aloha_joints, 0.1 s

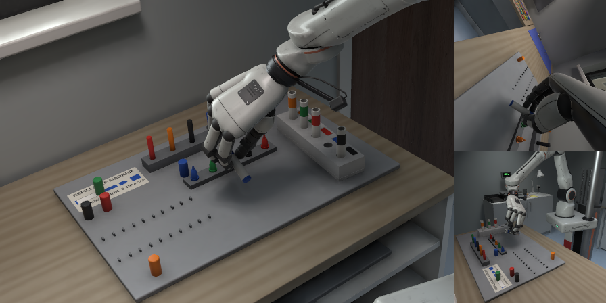R joints -15 15 113 -106 -53 53, 574 280 107, 41 13 -90, -27 96 2, 13, tips 21 50 177, 34 84 178, 9 84 178, -14 58 86, -30 58 77. Torso joints 510. Base. Camera -476 557 858, 80 -20 -56, -30 -95 -9
[-0.258, 0.264, 1.964, -1.851, -0.930, 0.931, 0.09, 0.021, 0.050, 0.177, 0.034, 0.084, 0.178, 0.009, 0.084, 0.178, -0.014, 0.058, 0.086, -0.030, 0.058, 0.077, 0.510, 0.000, 0.000, 0.000]

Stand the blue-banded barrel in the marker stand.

[-0.204, 0.206, 2.061, -1.752, -0.890, 0.709, 0.00, 0.022, 0.055, 0.176, 0.033, 0.081, 0.177, 0.009, 0.081, 0.177, -0.015, 0.058, 0.085, -0.030, 0.058, 0.077, 0.510, 0.000, 0.000, 0.000]
